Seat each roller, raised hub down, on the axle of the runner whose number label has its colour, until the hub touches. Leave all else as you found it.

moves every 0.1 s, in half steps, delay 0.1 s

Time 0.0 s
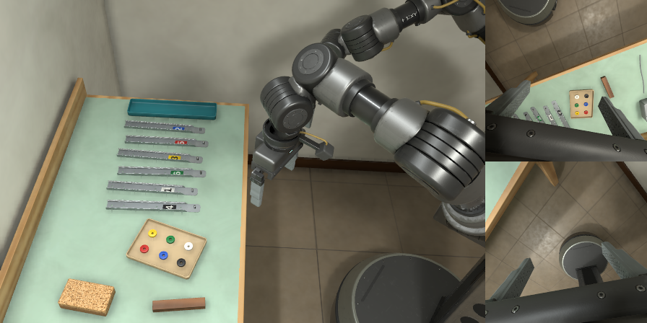C549 R562722492500600500559500581110e626635507 L524688401500600500441500419110e574615360

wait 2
L497500495502504502500
L492502489501510504500
L485506477503516507500
L480508471505522509500e500516464
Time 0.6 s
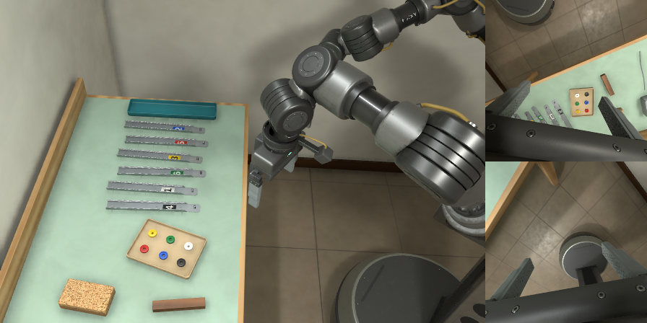C549 R562722492500600500559500581110e626635507 L522689398497600501435499424110e574616358

L476510462504528511500e499524451
L470514457504534515500e500530445
L467520450503540517500e501536439
L464524448503544521500e502542434
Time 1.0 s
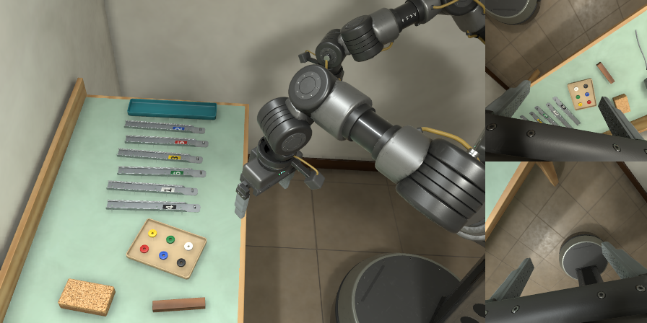C549 R562722492500600500559500581110e626635507 L517691390489599506421495439110e574622347

L462528446503548523500e503550430
L460534447500554524500e503558428
L459542449496558528500e499568429
L459548453493560529500e499576431
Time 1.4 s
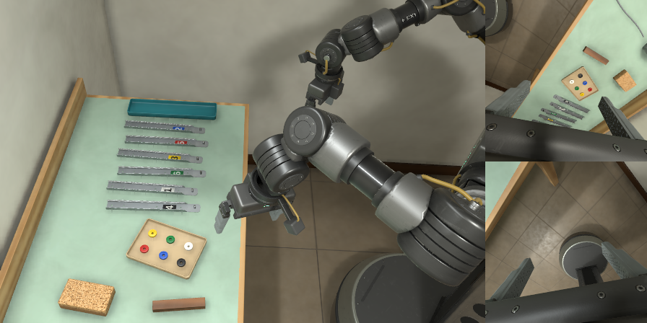C549 R562722492500600500559500581110e626635507 L508699379475596514405478477110e574633333

L458552459491560531500e496584435
L458556469487562532500e493592440
L459560479484564536500e490596448
L461562490480566535500e489602456
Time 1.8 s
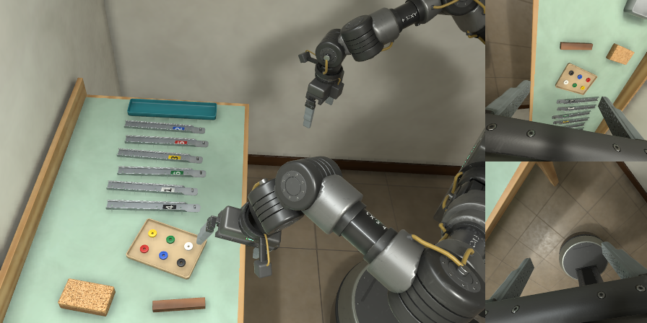C549 R562722492500600500559500581110e626635507 L500709373463591519409460514110e572651321

L462560500478564535500e487602466
L464560513476562537500e483602477
L466556523474560536500e480602487
L468552534472558536500e479598495
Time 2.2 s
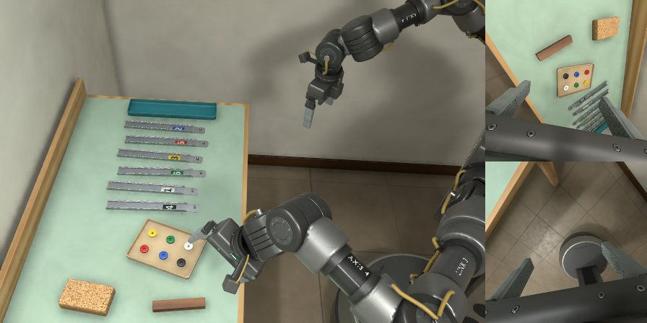C549 R562722492500600500559500581110e626635507 L493721375451584525437446556110e569671316

L471546540472554534500e477590503
L473540546472550534500e476586510
L476532551473546532500e473580516
L480526553475542531500
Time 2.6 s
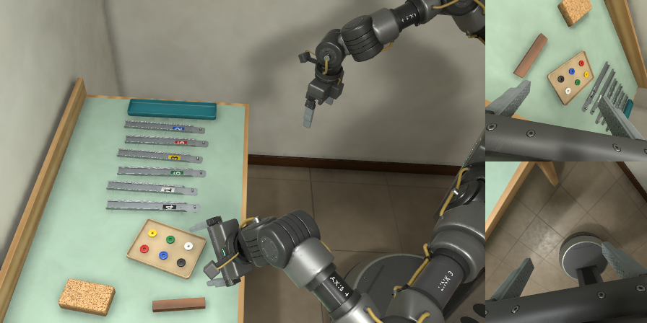C549 R562722492500600500559500581110e626635507 L487730384442576529474449582110e565689318

L483518554478536527500
L486516548478530525500
L489512543481526521500
L492508535485522518500
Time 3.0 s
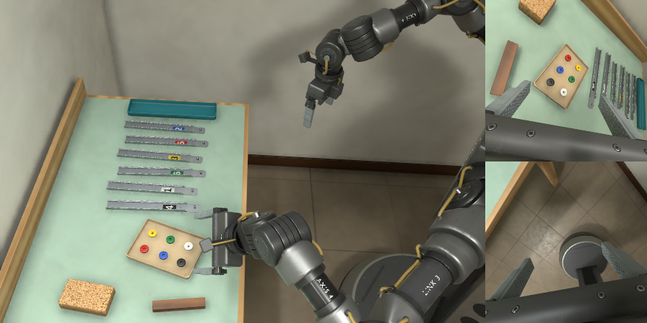C549 R562722492500600500559500581110e626635507 L484733393436570531502461592110e560699322

L496504528488516512500
L497500520493510509500
L498500512497506506500
hold
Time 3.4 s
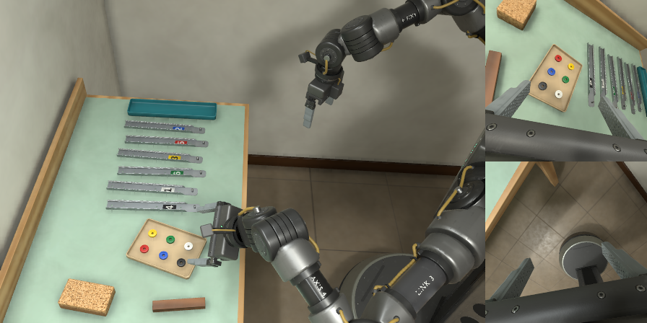C549 R562722492500600500559500581110e626635507 L484734398434568533512467593110e559703324

L500500500500500500500
hold
hold
L493522507489502494460
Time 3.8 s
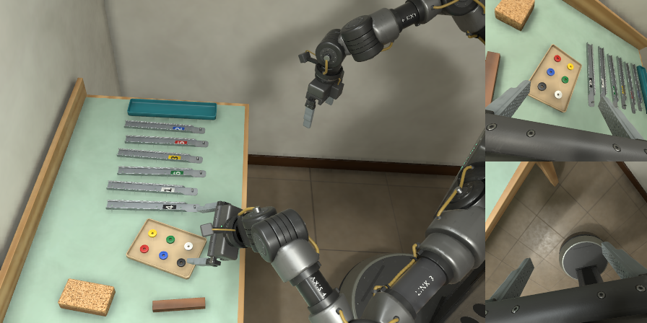C549 R562722492500600500559500581110e626635507 L483734398434568533512467593110e559703324

L483544516478502488460e454534562
L476560525470504483460e438528586
L474564526467502481500e438502586
L476564527467502481460e443480580
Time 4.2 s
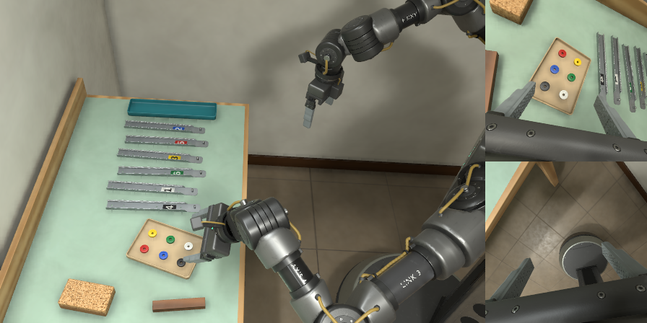C549 R562722492500600500559500581110e626635507 L479744401442579521512482598080e549707338

R502498500 L478558525468500483460e447464579
L481546517474498488467e460472565
L488532510483498491500e475484547
L495516505
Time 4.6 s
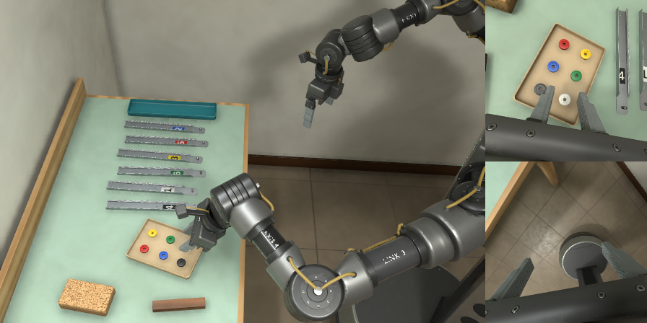C549 R562722492500600500559500581110e626635507 L475754405450586506511499599033e541702351

L500506502498500500500
hold
hold
hold
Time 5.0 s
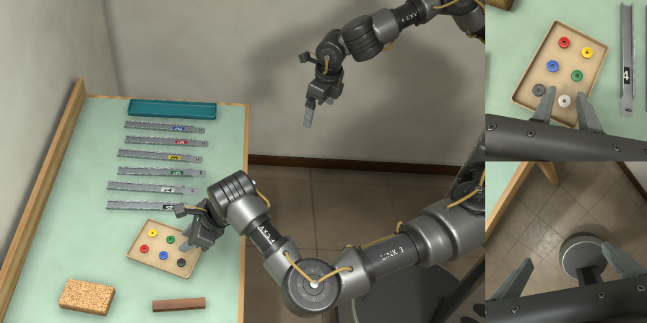C549 R562722492500600500559500581110e626635507 L475755405450587505511500599033e541702352

L504510501e500494498
L510520504e501492496
L508524503e504498490
L506520503e503500494
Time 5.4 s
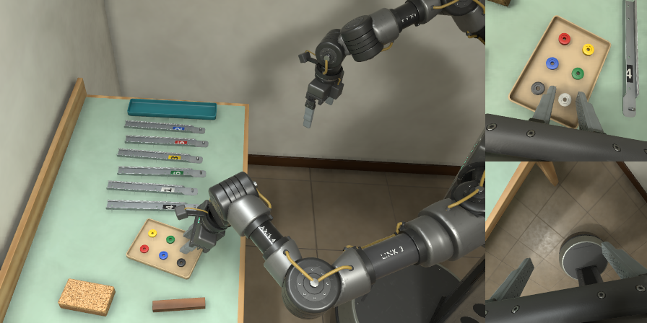C549 R562722492500600500559500581110e626635507 L476758406450586505510500599033e541701351

L502514500
hold
hold
L500498500500502500480
hold
